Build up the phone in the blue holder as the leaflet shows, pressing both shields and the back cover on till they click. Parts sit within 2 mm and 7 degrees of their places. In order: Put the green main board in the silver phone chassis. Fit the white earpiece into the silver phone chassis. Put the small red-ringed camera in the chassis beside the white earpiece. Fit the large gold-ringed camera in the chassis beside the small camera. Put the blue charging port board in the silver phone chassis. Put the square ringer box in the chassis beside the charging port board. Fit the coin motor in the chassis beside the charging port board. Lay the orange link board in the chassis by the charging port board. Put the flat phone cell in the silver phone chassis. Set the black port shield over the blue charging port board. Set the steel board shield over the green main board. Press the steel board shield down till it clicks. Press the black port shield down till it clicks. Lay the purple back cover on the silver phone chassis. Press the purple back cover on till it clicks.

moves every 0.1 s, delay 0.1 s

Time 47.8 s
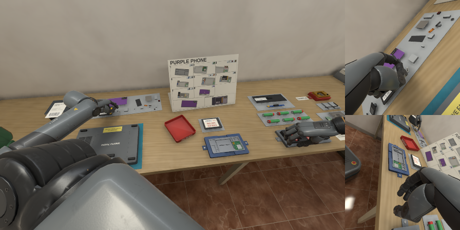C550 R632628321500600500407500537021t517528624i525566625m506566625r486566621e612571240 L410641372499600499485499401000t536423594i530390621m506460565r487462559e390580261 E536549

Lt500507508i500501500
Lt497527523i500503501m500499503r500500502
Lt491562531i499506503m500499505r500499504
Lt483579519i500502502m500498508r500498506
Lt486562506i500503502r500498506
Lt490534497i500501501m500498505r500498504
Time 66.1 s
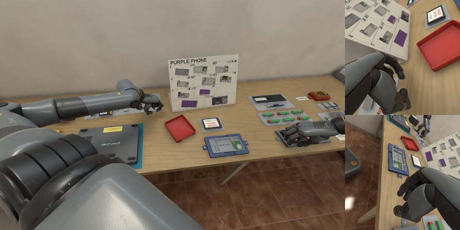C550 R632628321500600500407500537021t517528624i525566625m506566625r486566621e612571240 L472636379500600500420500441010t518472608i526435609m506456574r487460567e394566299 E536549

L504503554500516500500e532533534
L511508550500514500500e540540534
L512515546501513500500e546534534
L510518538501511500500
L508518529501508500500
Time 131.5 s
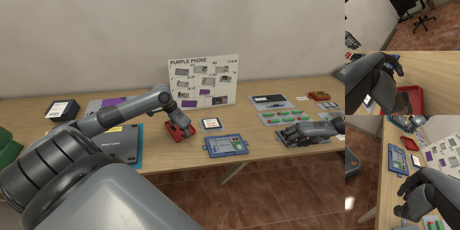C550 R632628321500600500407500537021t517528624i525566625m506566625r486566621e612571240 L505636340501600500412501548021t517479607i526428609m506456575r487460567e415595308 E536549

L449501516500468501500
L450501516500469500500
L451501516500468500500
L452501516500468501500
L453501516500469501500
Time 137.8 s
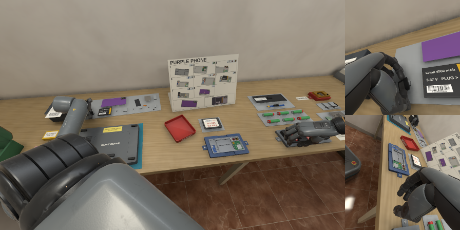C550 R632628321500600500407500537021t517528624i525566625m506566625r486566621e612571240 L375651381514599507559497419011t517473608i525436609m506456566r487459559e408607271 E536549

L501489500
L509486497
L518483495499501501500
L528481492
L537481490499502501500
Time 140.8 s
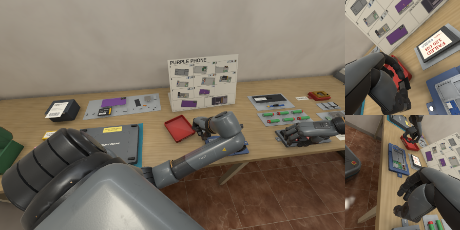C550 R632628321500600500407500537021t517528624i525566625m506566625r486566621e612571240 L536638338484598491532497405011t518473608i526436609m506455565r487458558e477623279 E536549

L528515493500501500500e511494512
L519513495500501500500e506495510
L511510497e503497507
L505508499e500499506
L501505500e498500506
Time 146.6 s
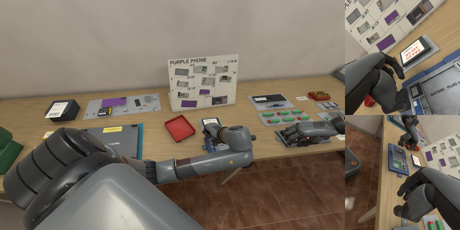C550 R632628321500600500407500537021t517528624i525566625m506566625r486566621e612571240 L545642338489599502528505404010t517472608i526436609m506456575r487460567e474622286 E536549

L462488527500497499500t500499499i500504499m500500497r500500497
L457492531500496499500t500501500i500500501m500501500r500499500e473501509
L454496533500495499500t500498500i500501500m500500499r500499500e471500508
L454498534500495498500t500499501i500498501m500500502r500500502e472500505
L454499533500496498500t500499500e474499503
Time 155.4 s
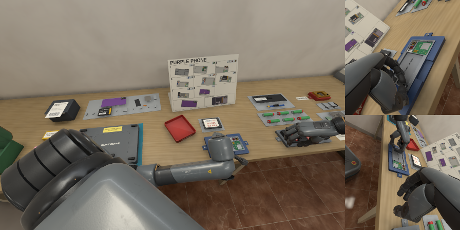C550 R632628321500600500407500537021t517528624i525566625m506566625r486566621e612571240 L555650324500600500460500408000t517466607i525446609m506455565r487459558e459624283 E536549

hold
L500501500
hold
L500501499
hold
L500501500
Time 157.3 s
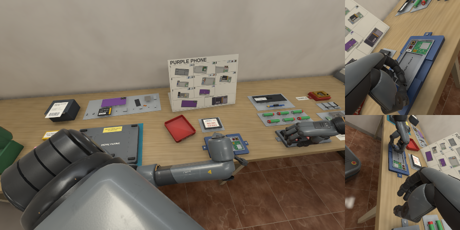C550 R632628321500600500407500537021t517528624i525566625m506566625r486566621e612571240 L555650324500600500460500408000t517466607i525445609m506455565r487459558e459624283 E536549

Lt500504500i501496500
Lt500504500
Li500499500
Lt500501500
hold
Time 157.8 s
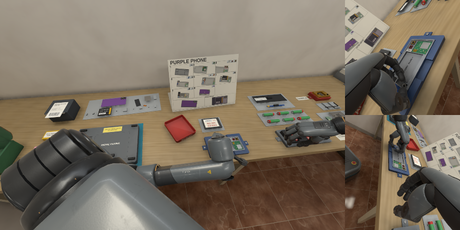C550 R632628321500600500407500537021t517528624i525566625m506566625r486566621e612571240 L554650324500600500460500408006t517471607i525441609m506455565r487459558e459624283 E536549

L500498500
L500495500e499498508
L500493500t500499500i500498500m500501503r500500503e500498509
L500492500t500498500m500500505r500501505
L500494500m500501507r500501506
Lr500500505
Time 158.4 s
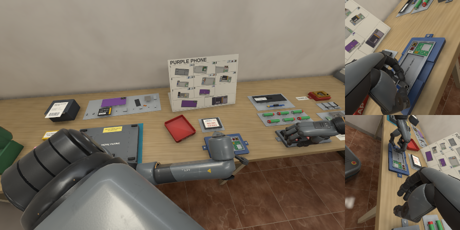C550 R632628321500600500407500537021t517528624i525566625m506566625r486566621e612571240 L555647323500600500460500408006t517469607i525439609m506456569r487460562e459624285 E536549

Lm500500504
Lt500499501r500500502
hold
L500498500m500500501
L500495500
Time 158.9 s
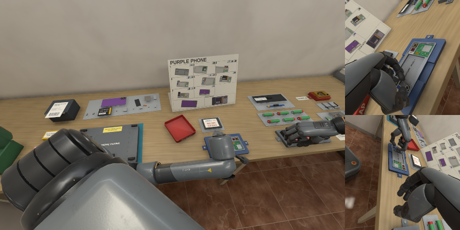C550 R632628321500600500407500537021t517528624i525566625m506566625r486566621e612571240 L554647324500600500460500408004t518468608i525439609m506456574r487460566e459624285 E536549

L499490498
L497486495
L492487487
L486491479
L484496476
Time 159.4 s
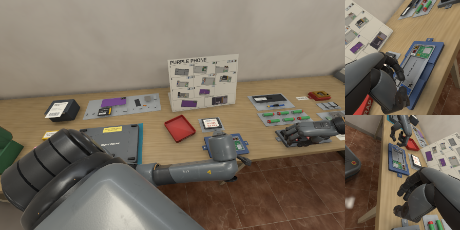C550 R632628321500600500407500537021t517528624i525566625m506566625r486566621e612571240 L552641319500600500460500408004t518468608i525439609m506456575r487460566e459624284 E536549

L486499478
L489500483
L493500488
L496500494
hold
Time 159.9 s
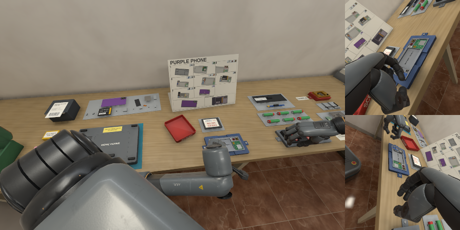C550 R632628321500600500407500537021t517528624i525566625m506566625r486566621e612571240 L546640310500600500460500408004t518468608i525439609m506456575r487460566e452625278 E536549

hold
hold
Lt502499500i500497502m500500501
Lt521489502i501482509m500499514r500500505
Lt540472497i505449507m500475542r500494529
Lt544456484i507431491m500425544r497456552
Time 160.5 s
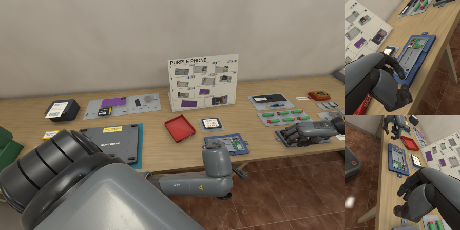C550 R632628321500600500407500537021t517528624i525566625m506566625r486566621e612571240 L546640310500600500460500408005t530463610i526428616m506456584r487460570e452625278 E536549

Lt526447470i506446484m500396510r492405530
Lt503454469i503473485m500417484r491403498
Lt487470479i501491492r494439477
Lt489488492i501495495m500495495r499487491
Lt493500503i500503503m500524516r501507506
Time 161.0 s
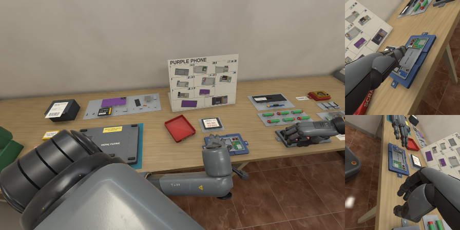C550 R632628321500600500407500537021t517528624i525566625m506566625r486566621e612571240 L546640310500600500460500408027t562399576i533363602m506349604r478358600e452625278 E536549

Lt494510512i498515513m500573519r505550521
Lt486516516i497522517m500602482r508591497
Lt476518514i497522514m500580446r507589457
Lt480511507m500537447r503550442
Lt488509502i499508504r500512460
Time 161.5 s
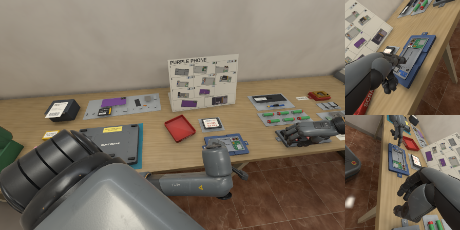C550 R632628321500600500407500537021t517528624i525566625m506566625r486566621e612571240 L546640310500600500460500408000t544412595i530385618m506459582r487460586e452625278 E536549

Lt497509499i500503501m500501493
Lt497509495i500502501m500499495r500500495
L500502499m500499496r500500497
L500505499
L500507499t499502500e496499503
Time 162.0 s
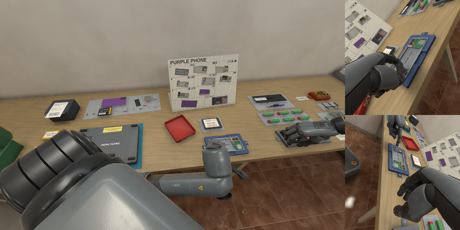C550 R632628321500600500407500537021t517528624i525566625m506566625r486566621e612571240 L546641310500600500460500408000t536421595i530390621m506459565r487462560e452625278 E536549

L500510499
L500511500
L500509500
L500505500
L500502500
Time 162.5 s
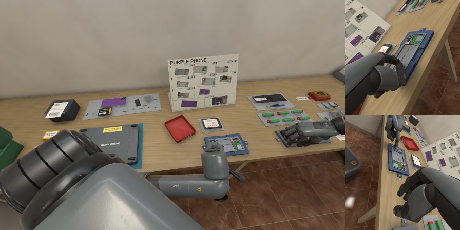C550 R632628321500600500407500537021t517528624i525566625m506566625r486566621e612571240 L546646310500600500460500409000t535422595i530390621m506459565r487462559e450625279 E536549

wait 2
L500500500
L500501500
hold
L500501500
L500501500
L500501500
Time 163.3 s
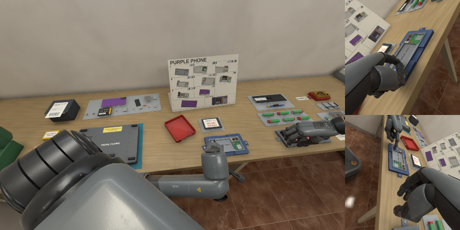C550 R632628321500600500407500537021t517528624i525566625m506566625r486566621e612571240 L546647310500600500460500409000t535422595i530390621m506459565r487462559e450625278 E536549

L500502500
hold
L500501500
L500501500
L500502500
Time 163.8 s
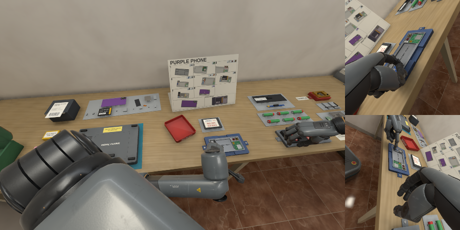C550 R632628321500600500407500537021t517528624i525566625m506566625r486566621e612571240 L546648310500600500460500409000t535422595i530390621m506459565r487462559e450625278 E536549

hold
L500500500
hold
L500500500
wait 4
L500501500
L500501500499500500500
L499502500
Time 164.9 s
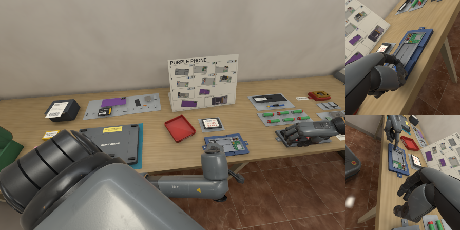C550 R632628321500600500407500537021t517528624i525566625m506566625r486566621e612571240 L546648310500600500460500408000t535422595i530390621m506459565r487462559e450625278 E536549

hold
Li500501500
L499502500
hold
L499502500
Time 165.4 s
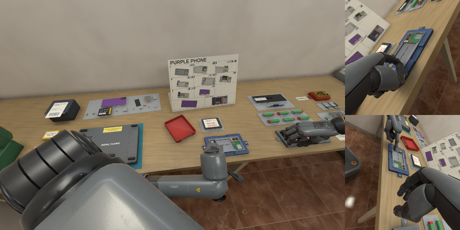C550 R632628321500600500407500537021t517528624i525566625m506566625r486566621e612571240 L546648310501600500460500409000t535422595i530389620m506459565r487462559e449625278 E536549

hold
L499502500
Li500502501
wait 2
L500499500i500503501
L499497500499499502500
L500493501
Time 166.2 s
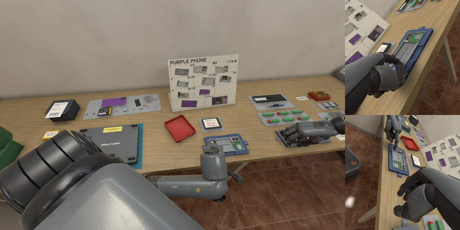C550 R632628321500600500407500537021t517528624i525566625m506566625r486566621e612571240 L546648309500600500460500408000t535422595i529391621m506459565r487462559e449625278 E536549

L500490500i500499500
L500488500
L500486500
L500488500
L500491500
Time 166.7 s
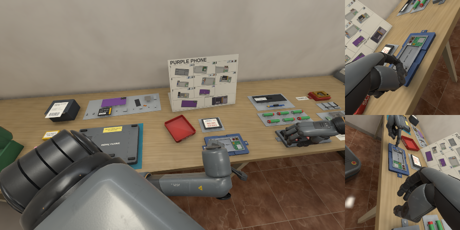C550 R632628321500600500407500537021t517528624i525566625m506566625r486566621e612571240 L546642310499600499460499408000t535422595i530390621m506459565r487462559e452625278 E536549

L500495500
hold
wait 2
Lt500507507
Lt497527523i500502502m500499503r500500501
Lt490561531i499504503m500498507r500499504
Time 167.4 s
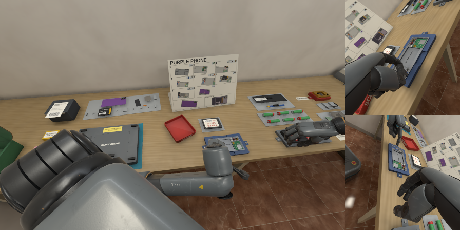C550 R632628321500600500407500537021t517528624i525566625m506566625r486566621e612571240 L546640310499600499460499408000t535426599i530390621m506459565r487462559e453625278 E536549

Lt485571521m500499507r500499505
Lt485561506m500499506r500499505
Lt490537496m500498504r500498504
Lt495519495
Lt498508497
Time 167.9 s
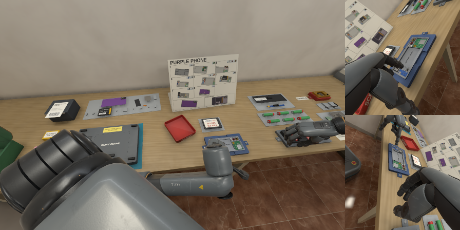C550 R632628321500600500407500537021t517528624i525566625m506566625r486566621e612571240 L546640310499600499460499408066t518508624i529394624m506457574r487461566e453625278 E536549

hold
hold
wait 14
L495496505500501500500t500496502i500501501
L490492510500502500500t500486502i500507501
L483492517500504500500t500482498i499512501
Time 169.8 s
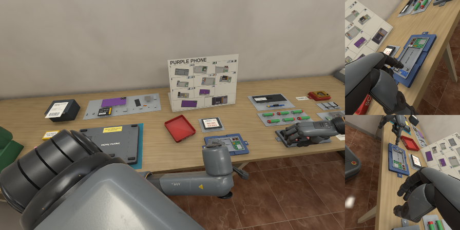C550 R632628321500600500407500537021t517528624i525566625m506566625r486566621e612571240 L545639310499600499460499408071t517512622i529394624m506456575r487460566e452625279 E536549

L477494523500505500500t500486496i499511500
L470496529501507500500t500489490i499508499e467492510
L466497535501509500500t500489487i499508493e460488511
L462499539500511500500t500489489i499512486e457484508
L460500540500512500500t500490493i499511485e457481506
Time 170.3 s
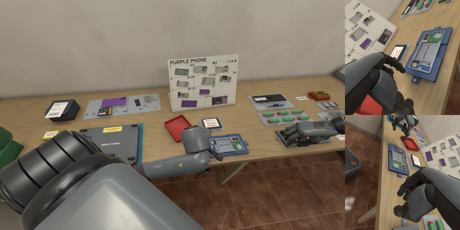C550 R632628321500600500407500537021t517528624i525566625m506566625r486566621e612571240 L531636325499600500449499414038t517489614i527412624m506456575r487460566e437621283 E536549

L460500540501512500500t500492498i499510491e459479505
L460500540501513500500i499510496
L460500541500513500500t500499500i500499500
L460501541500514500500t500496499i500501499m500500497r500500497
L460501541500514500500t500499500i500503500m500499500r500500501
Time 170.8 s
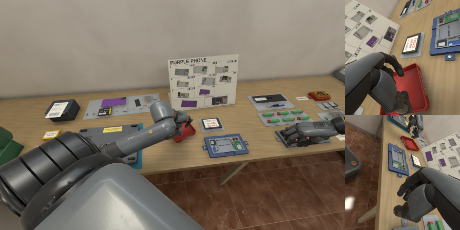C550 R632628321500600500407500537021t517528624i525566625m506566625r486566621e612571240 L508636347499600500430499429019t517478608i526428609m506456575r487460567e416609287 E536549

L460501541500514500500t500502500i500504499m500500501r500500501
L460501541500514500500t500501500i500505499m500500498r500500498
L460501541500514500500t500501500i500501500m500500501r500500501
L460500542500514500500t500498499i500502499m500500499r500500499e495484516
L460501541500513500500t500499500i500500501m500500502r500500502
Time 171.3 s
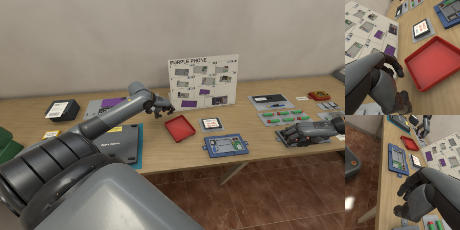C550 R632628321500600500407500537021t517528624i525566625m506566625r486566621e612571240 L486636371499600500413499450017t517477607i526431608m506456573r487460565e405595294 E536549

L460504541500513500500
L461507540501512500500
L465511537501510500500
L469516532500509500500
L475518525500507501500
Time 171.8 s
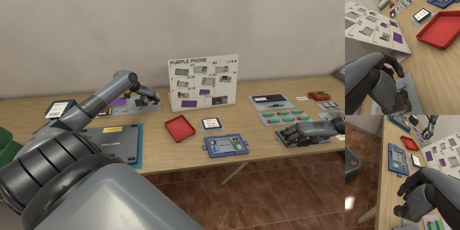C550 R632628321500600500407500537021t517528624i525566625m506566625r486566621e612571240 L464639393501600500404501471016t518476607i526431609m506456575r487460567e409590305 E536549

L481517520500505501500
L487513513
L492509508501501500500
L495505504
hold
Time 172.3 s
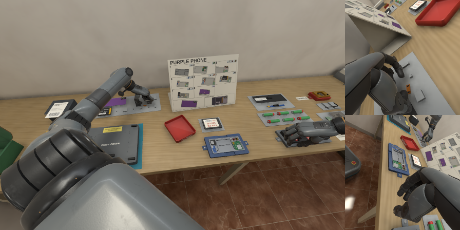C550 R632628321500600500407500537021t517528624i525566625m506566625r486566621e612571240 L454647403501600500402501480016t518476607i526431609m506456575r487460567e416590314 E536549

hold
hold
L500502499500500501500
L500507498
L501509498
L500508499
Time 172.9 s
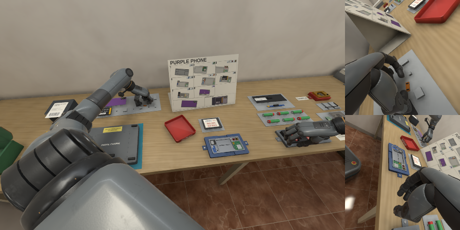C550 R632628321500600500407500537021t517528624i525566625m506566625r486566621e612571240 L454649402500600500402500480016t518476607i526431609m506456575r487460567e416590314 E536549

L500506500
L500505500
L500504500
hold
hold
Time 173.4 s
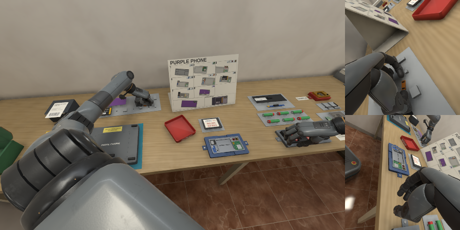C550 R632628321500600500407500537021t517528624i525566625m506566625r486566621e612571240 L454652402500600500402500480016t518476607i526431609m506456575r487460567e417592314 E536549

Li500499500
Lt500496500i500505500
hold
Lt500496500
Lt500497500i500505500
Li500505500
